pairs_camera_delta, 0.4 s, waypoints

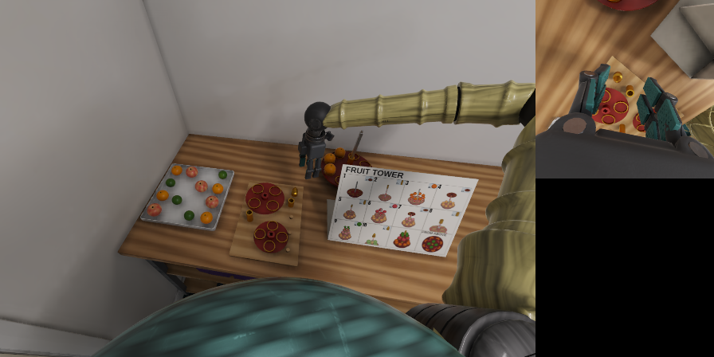R 157 -39 866, 1 65 76, 24 74 -63, 55. Base. Head -13 50. Camera 812, 0 -65 -76

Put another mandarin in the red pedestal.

position x=-136 y=+49 z=-7 rotation rx=+2.7 ry=-5.4 rz=-10.9 | base forward=+0 left=+0 turn_left=+0.0
